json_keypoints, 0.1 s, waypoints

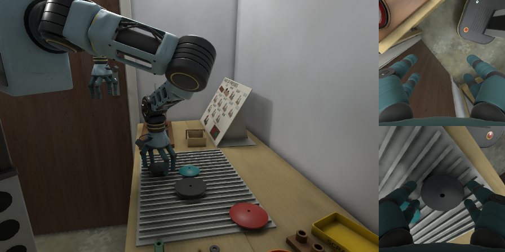R 327 -207 799, 1 -1 -100, -10 100 -1, 81, tips 19 -48 131, 19 48 131, -19 49 131, -19 -49 131. L 383 203 999, 0 0 -100, -97 -26 0, 80, tips 19 48 131, 19 -48 131, -19 -48 131, -19 48 131. Base. Camera -177 -793 1201, 71 62 -32, 66 -76 -1
{"right": {"points": [326.5, -206.3, 918.5, 332.3, -257.1, 798.9, 322.3, -157.1, 798.2], "thumb": [18.8, -48.3, 131.3], "index": [18.6, 48.4, 131.3], "middle": [-18.6, 48.9, 131.0], "ring": [-18.6, -49.0, 131.1]}, "left": {"points": [383.0, 202.6, 1119.1, 334.8, 190.0, 999.0, 431.2, 216.0, 999.1], "thumb": [19.0, 48.0, 131.2], "index": [18.6, -48.0, 131.3], "middle": [-18.6, -48.1, 131.5], "ring": [-18.6, 48.2, 131.4]}, "base": [0.0, 0.0, 0.000]}

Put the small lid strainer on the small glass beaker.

{"right": {"points": [327.8, -207.4, 919.0, 331.8, -254.5, 798.9, 322.9, -159.9, 799.1], "thumb": [18.8, -44.3, 131.3], "index": [18.6, 44.4, 131.3], "middle": [-18.6, 43.9, 131.0], "ring": [-18.6, -44.1, 131.1]}, "left": {"points": [383.1, 203.0, 1119.0, 335.2, 189.7, 998.9, 431.0, 217.2, 999.0], "thumb": [19.0, 48.2, 131.2], "index": [18.6, -48.3, 131.2], "middle": [-18.6, -48.4, 131.4], "ring": [-18.6, 48.0, 131.3]}, "base": [-0.5, -0.3, -0.001]}
